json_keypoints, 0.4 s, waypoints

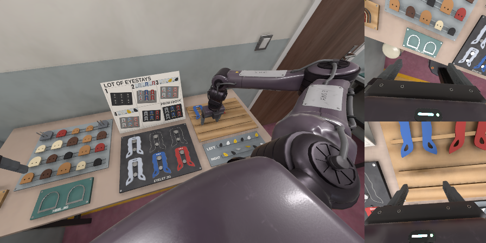R 407 -409 59, 0 0 -100, -28 -96 0, 84. L 445 360 274, 0 0 -100, 0 -100 0, 110. Base. Head -31 53. Camera 118 -40 636, 51 -32 -80, -52 -85 0
{"right": {"points": [406.6, -409.6, 178.6, 421.1, -359.5, 58.8, 391.9, -458.8, 58.5]}, "left": {"points": [445.0, 360.6, 394.1, 444.8, 295.5, 274.1, 444.9, 425.5, 274.0]}, "base": [0.0, 0.0, 0.000], "head": [-0.548, 0.920]}

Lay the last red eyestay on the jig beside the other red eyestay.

{"right": {"points": [466.6, -528.1, 171.7, 481.3, -478.4, 51.8, 452.0, -577.7, 51.7]}, "left": {"points": [446.0, 360.5, 393.7, 445.8, 295.4, 273.8, 445.9, 425.4, 273.6]}, "base": [0.0, -0.2, 0.000]}
